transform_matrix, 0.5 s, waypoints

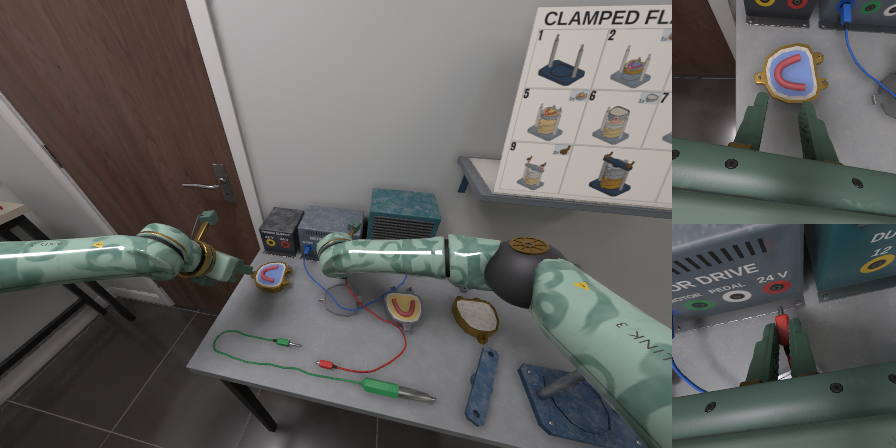R 581 19 61, 60 -7 -79, -9 -100 2, 12. L 482 275 129, 56 -17 -81, -29 -96 0, 32. Base. Camera 148 9 557, 77 8 -63, 10 -100 0
right matrix: 0.791 -0.093 0.604 0.581 -0.061 -0.995 -0.074 0.019 0.608 0.021 -0.793 0.061; gripper: 0.012
left matrix: 0.777 -0.292 0.557 0.482 -0.239 -0.956 -0.168 0.275 0.582 -0.003 -0.813 0.129; gripper: 0.032
base: 0.000 0.000 0.000

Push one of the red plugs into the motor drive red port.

right matrix: 0.791 -0.093 0.604 0.602 -0.061 -0.995 -0.074 0.017 0.608 0.022 -0.793 0.055; gripper: 0.000
left matrix: 0.778 -0.282 0.561 0.482 -0.233 -0.959 -0.159 0.275 0.583 -0.007 -0.812 0.129
base: 0.001 0.000 0.000
